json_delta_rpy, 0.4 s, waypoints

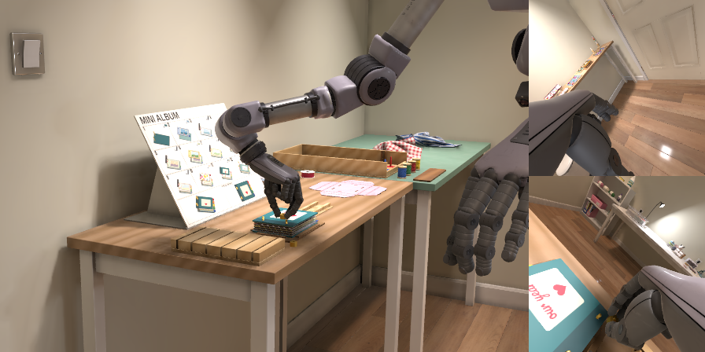R 354 -412 65, -4 4 -100, -75 66 5, 8, tips 14 33 124, 21 56 125, 5 56 125, -12 43 55, -28 39 51. L 593 425 239, 0 0 -100, -100 0 0, 96, tips 15 12 123, 26 -105 124, 5 -106 125, -16 -106 122, -40 -102 103. Base. Camera 1124 891 439, -47 -86 -19, -88 48 1

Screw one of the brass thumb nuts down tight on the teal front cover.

{"right": {"position": {"x": -4.7, "y": -2.9, "z": -0.5}, "rotation": {"roll": 0.1, "pitch": 0.0, "yaw": 0.1}, "grip": 0.00, "thumb": {"thumb_x": 2.0, "thumb_y": 9.0, "thumb_z": -2.0}, "index": {"index_x": 0.0, "index_y": -4.3, "index_z": -1.6}, "middle": {"middle_x": 0.0, "middle_y": -4.1, "middle_z": -1.5}, "ring": {"ring_x": 0.1, "ring_y": 0.0, "ring_z": -0.1}, "little": {"little_x": 0.0, "little_y": 1.0, "little_z": 0.0}}, "left": {"position": {"x": 0.0, "y": 0.1, "z": 0.1}}, "base": {"forward": 0.0, "left": -0.3, "turn_left": 0.0}}
